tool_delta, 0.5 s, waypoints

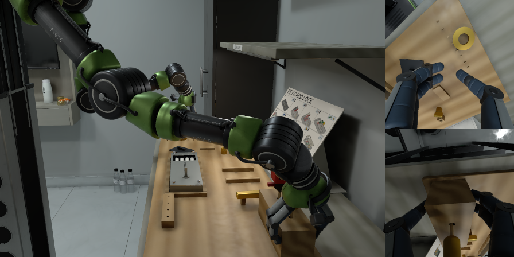R 215 397 600, -1 97 25, -100 0 -6, 63, tips 0 -40 145, 12 41 146, -12 41 146. L -25 369 1373, 0 100 1, 61 -1 79, 21, tips 0 20 145, 12 -19 146, -12 -19 146. Base. Camera 465, 0 27 96, 100 0 0

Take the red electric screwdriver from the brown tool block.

R498516499499500498485t500534490i500471494m500473494 L500500500500500500499t500500500i500500500m500500500 B500500500
